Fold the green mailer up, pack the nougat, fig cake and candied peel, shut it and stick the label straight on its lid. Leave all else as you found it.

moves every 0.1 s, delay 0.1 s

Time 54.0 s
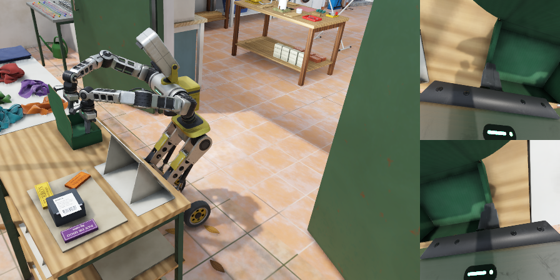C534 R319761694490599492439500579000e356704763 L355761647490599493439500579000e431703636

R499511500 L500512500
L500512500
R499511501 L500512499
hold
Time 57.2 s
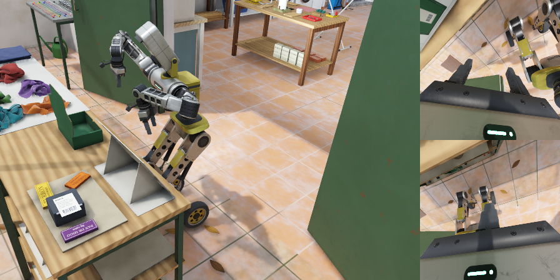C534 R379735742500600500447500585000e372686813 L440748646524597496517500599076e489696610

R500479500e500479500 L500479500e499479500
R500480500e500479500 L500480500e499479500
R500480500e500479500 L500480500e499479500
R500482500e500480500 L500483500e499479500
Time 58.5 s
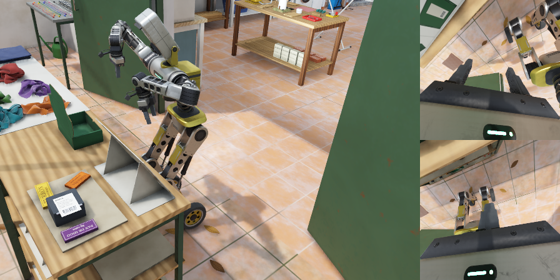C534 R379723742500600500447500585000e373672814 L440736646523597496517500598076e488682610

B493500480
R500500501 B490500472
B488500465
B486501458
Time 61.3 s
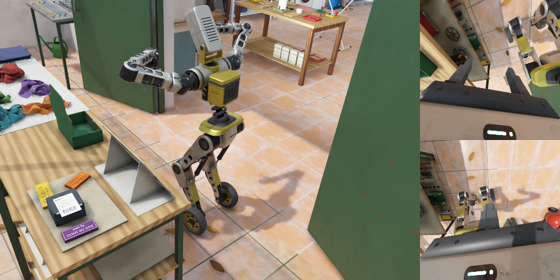C534 R506722813500600500566500575000e573672840 L431736727503597476599500511076e411682671

L500500499500499500500 B496500487
R499501500
B498500498
B494500496
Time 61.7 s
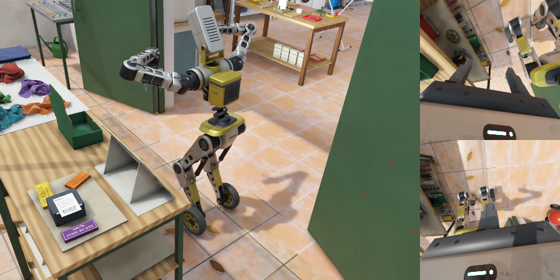C534 R509723813500600500568500574000e576672838 L432736728502597476600500510076e410682672

B489500492
B485500489
L500500500 B481500486
B476500484
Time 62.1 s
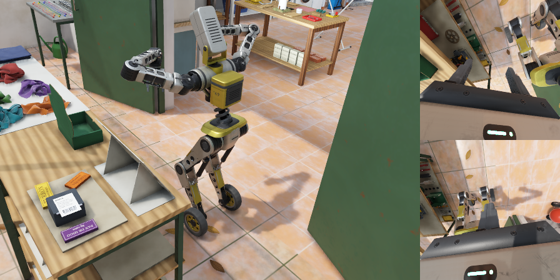C534 R516723809500600500570500572000e584672832 L437736727502597476600500506076e413682672

B472501481
B468501477
B464501474
B460501472
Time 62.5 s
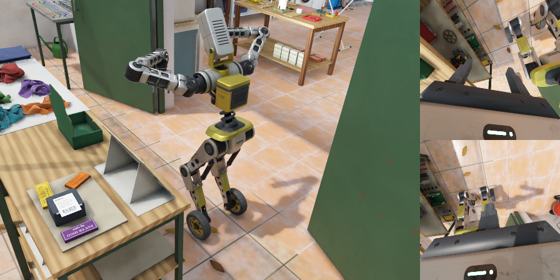C534 R531723799500600500575500567000e601672818 L447736723500597476600500500076e419682669

B457501470
L500500500 B454501467
B450502464
B447502462
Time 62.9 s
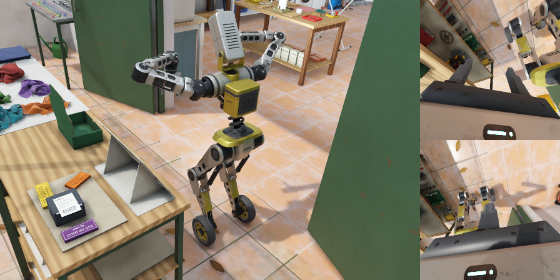C534 R553723783500600500581500559000e625672795 L461736716498597476599500489076e428682666

R501499499 B444502460
B441502458
B438503456
B436503455
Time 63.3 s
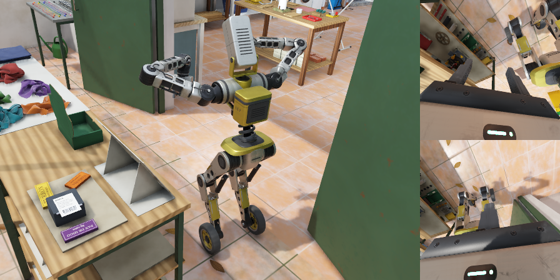C534 R579723760500600500588500548000e651672762 L479736705494597477597500476076e439682660

B434503454
B433503452
B431503450
B430503450
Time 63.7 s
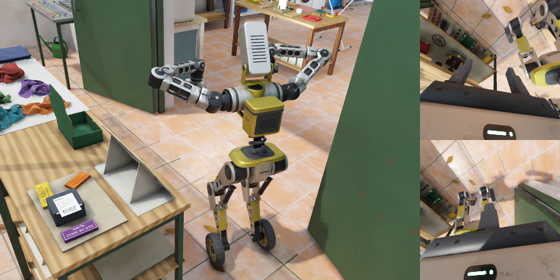C534 R603723729500600500594500534000e675672720 L496736690491597478593500462076e451682651

B428503449
L500500500 B427503448
B427504448
B427504448
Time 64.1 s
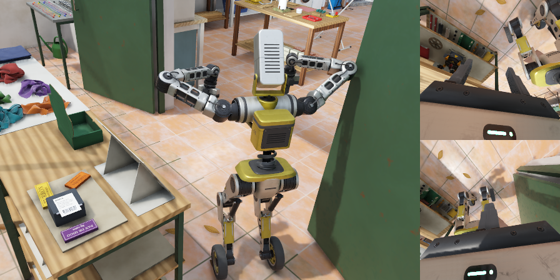C534 R625723692500600500598500518000e694672672 L513736671487597479585500448076e461682640

B427504448
B427503448
B427503448
B428503449
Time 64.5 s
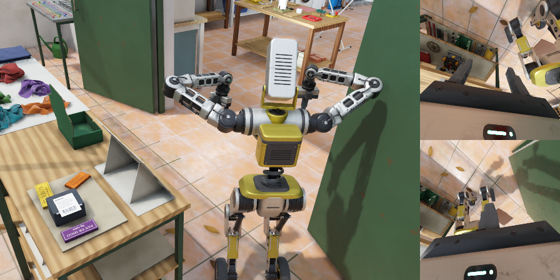C534 R640723652500600500600500502000e705672621 L526736650484597482576500435076e470682627

B430503450
B431503451
B432503452
B434503453
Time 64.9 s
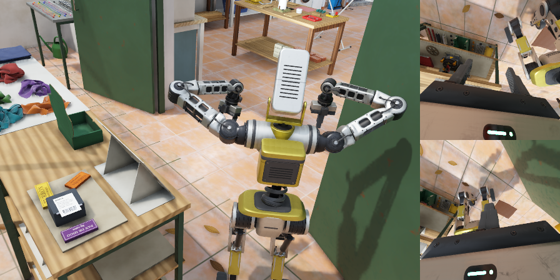C534 R648723612500600500599500487000e707672572 L535736627482597484565500424076e476682613

B436503455
B439503456
B441502458
B444502460
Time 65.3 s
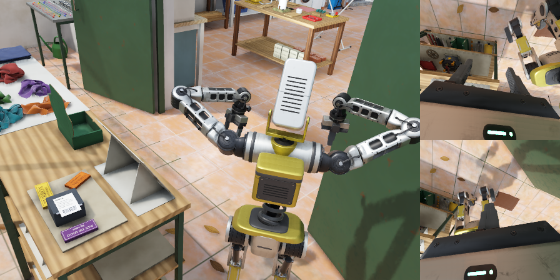C534 R650722576500600500596500473000e703672528 L540736606480597487554500416076e480682601

B447502462
B450502464
B453501467
B457501469
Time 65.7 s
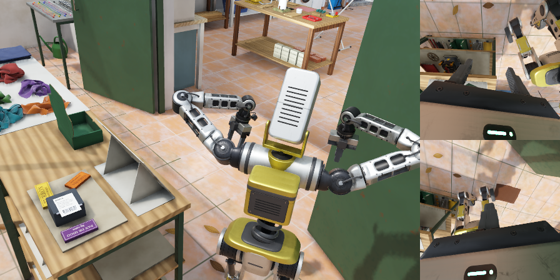C534 R648722547500600500593500463000e695672492 L542736589478597489544500410076e482682590

R500500501 B461501472
B464501475
B468501478
B472500480
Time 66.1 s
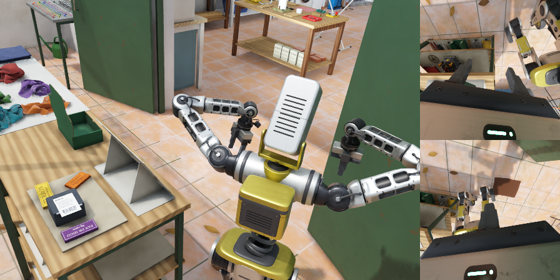C534 R644722526500600500589500455000e687672468 L542736576478597491537500407076e482682582

B477500483
L499500500 B481500486
B485500489
B489500493
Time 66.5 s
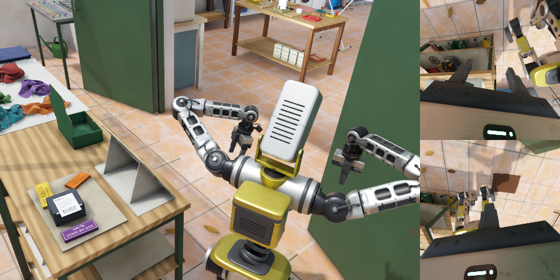C534 R641722514500600500587500451000e682672455 L542736569477597492532500405076e482682578

B494500496
hold
hold
hold
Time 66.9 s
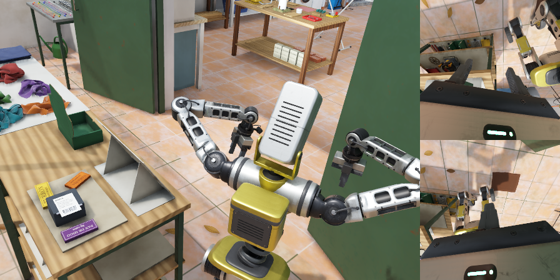C534 R641722513500600500587500451000e681672453 L542736568477597492532500405076e482682577

L500500500
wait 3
B496500497
B489500493
B482500489
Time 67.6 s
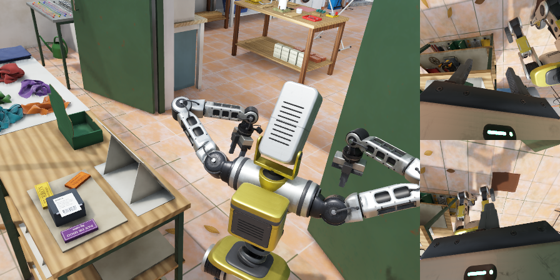C534 R641723511500600500587500450000e680672450 L542736568477597492531500405076e482682576

B475500485
B469501481
B463501477
B458501474
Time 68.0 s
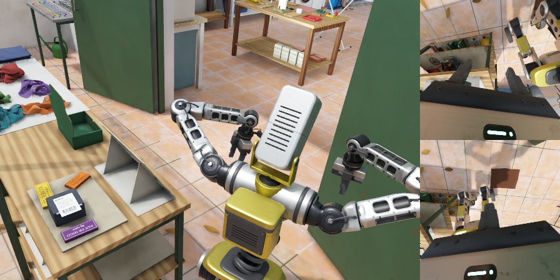C534 R636723497500600500584500446000e671672432 L540736558477597494526500403076e481682569

R500500499 B453501470
B448502467
B444502465
L500500500 B440502462
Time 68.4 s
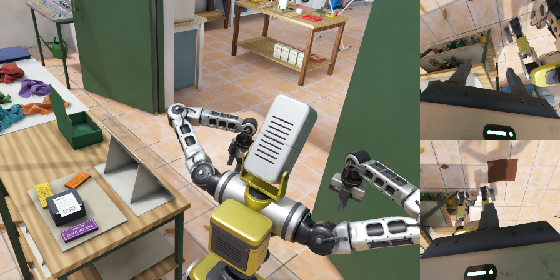C534 R626723471500600500578500438000e653672401 L536736542476597496517500401076e478682558

B437502460
B434502459
B432503457
B430503456
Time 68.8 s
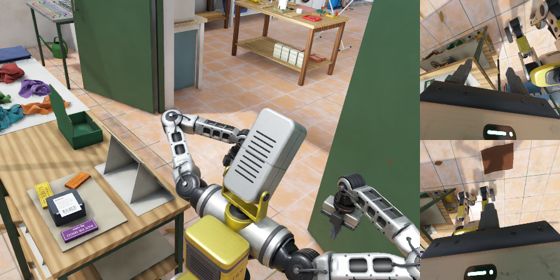C534 R608723439500600500570500429000e626672366 L528736520476597499504500400076e473682543

B429503456
B430503456
B430503456
L500500500 B431503457
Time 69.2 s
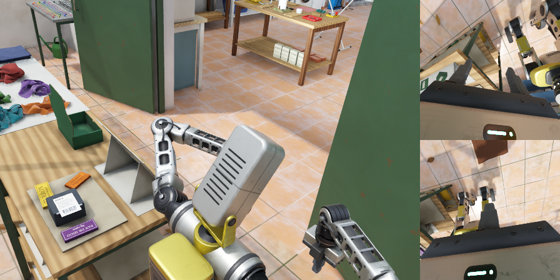C534 R585723407500600500559500420000e592672332 L517736498476597502490500400076e465682529

B433503458
B435502459
B438502461
B442502463
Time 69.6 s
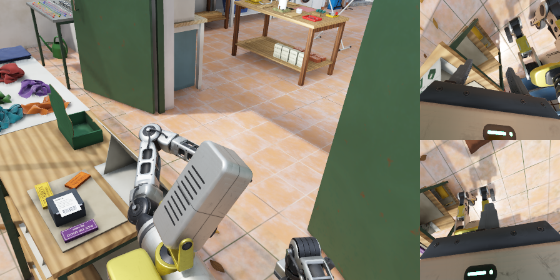C534 R558723380500600500548500413000e557672304 L503736479477597505477500403076e456682516

B446502466
B450501469
B455501472
B461501475
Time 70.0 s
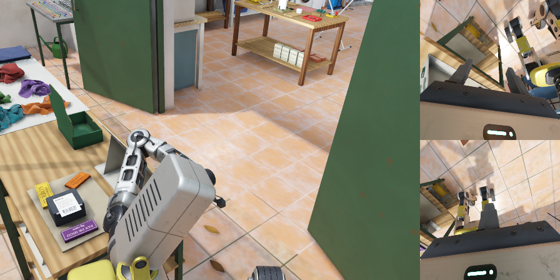C534 R535722360500600500539500408000e527672287 L490736465477597508468500405076e448682507

B467501479
B473501483
L500500501 B479500486
B485500490
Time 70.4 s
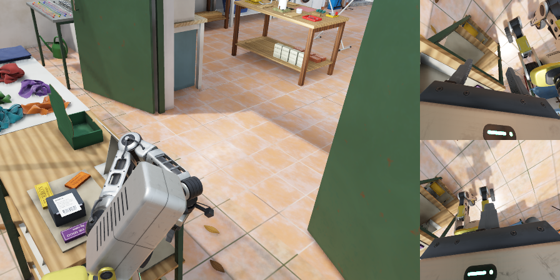C534 R520722351500600500533500406000e510672278 L482736458478597509462500408076e443682503

B492500495
B498500501
R501500501 B502500508
B504500517
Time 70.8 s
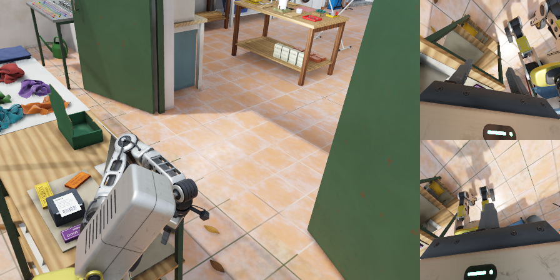C534 R518723349500600500533500405000e509672278 L480736457478597509461500408076e441682503

B506500526
B507500534
B509500542
R500500501 L499500500 B511500550
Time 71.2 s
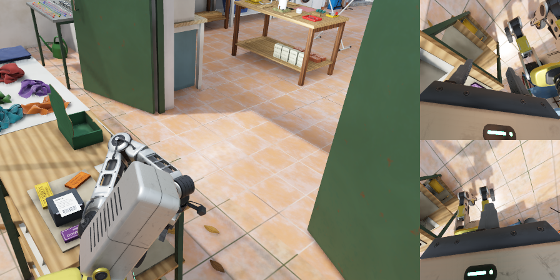C534 R523722357500600500541500409000e521672287 L475736461477597507469500405076e431682504

B512501557
B513501563
B515501569
B516501573
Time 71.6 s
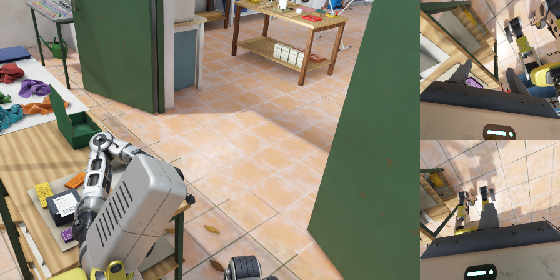C534 R530722376500600500557500418000e543672308 L464736469476597503487500401076e412682503

L500501501 B516501576
B517501578
L499500500 B517501579
B517502579
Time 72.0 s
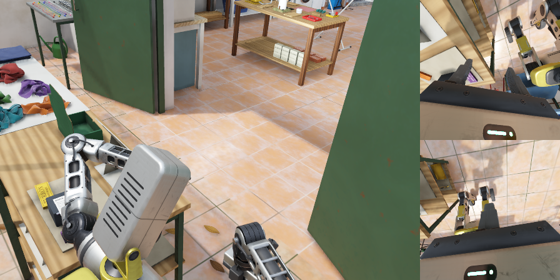C534 R534722401500600500575500434000e563672339 L448736476476597497511500401076e389682496

B517502578
B516501576
B515501572
B515501568
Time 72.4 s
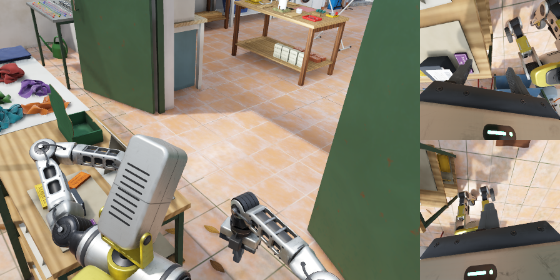C534 R532722427500600500589500453000e575672373 L430736479478597492535500406076e368682485

B514501563
B512500557
B511500551
B509500543
